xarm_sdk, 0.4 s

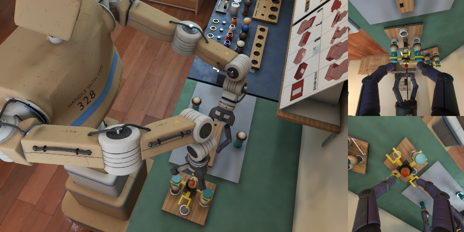R 474 -97 212, 0 0 -100, -66 75 0, 47, tips 0 -32 145, 0 31 146. L 494 44 197, -10 -74 -67, 99 -13 0, 50, tips 0 33 146, 0 -33 147. Base. Camera 507 -471 1151, -16 52 -84, 95 33 2
right.set_servo_cartesian([473.6, -97.2, 212.0, -179.7, 0.0, -138.5])
right.set_gripper_position(314)
right.move_thumb(0.0, -32.0, 145.4)
right.move_index(0.0, 31.2, 146.4)
left.set_servo_cartesian([493.5, 44.0, 196.8, -179.9, 48.3, 82.8])
left.set_gripper_position(334)
left.move_thumb(0.0, 33.2, 146.2)
left.move_index(0.0, -33.0, 146.8)
base.move(0.0, 0.0, 0.0)

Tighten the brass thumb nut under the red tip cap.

right.set_servo_cartesian([473.9, -102.3, 211.3, -180.1, 0.3, -138.6])
right.move_index(0.0, 31.9, 146.4)
left.set_servo_cartesian([493.8, 38.9, 197.0, -179.8, 47.8, 82.7])
left.set_gripper_position(337)
left.move_thumb(0.0, 33.6, 146.6)
left.move_index(0.0, -33.3, 146.8)
base.move(0.0, -0.3, 0.0)
